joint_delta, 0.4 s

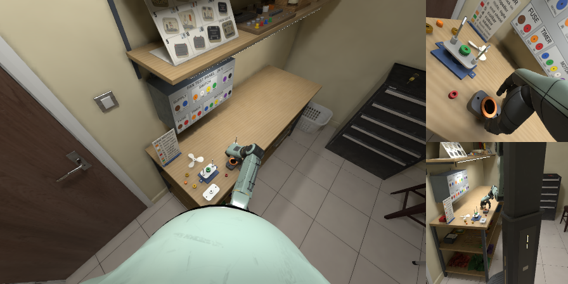R joints 18 20 72 33 -70 -80, 668 -78 70, 17 -12 -98, 61 79 0, 43, tips 19 13 149, 19 99 150, 8 52 89, -14 48 80. Torso joints 783. Base. Head 5 52. Camera 105 6 956, 61 5 -79, 9 -100 0

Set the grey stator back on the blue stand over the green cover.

R499499490501511494501t500500500i500500500m500500500r500500500 B500500500 E501500
